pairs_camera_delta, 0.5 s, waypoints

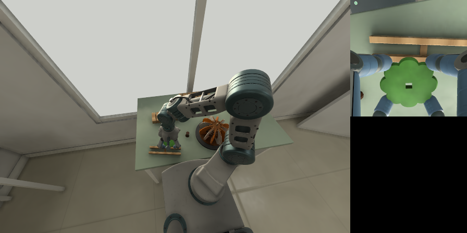R -33 147 692, -1 60 80, -71 -57 42, 70, tips 0 -44 157, 44 0 157, 0 46 157, -45 0 157. Base. Camera 724, 0 -60 -80

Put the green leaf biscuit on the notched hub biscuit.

position x=+188 y=-84 z=-13 rotation rx=+0.0 ry=-4.0 rz=-5.9 grip=-15 thumb thumb_x=+0 thumb_y=+10 thumb_z=-3 index index_x=-15 index_y=+0 index_z=-4 middle middle_x=+0 middle_y=-17 middle_z=-5 ring ring_x=+17 ring_y=+0 ring_z=-4
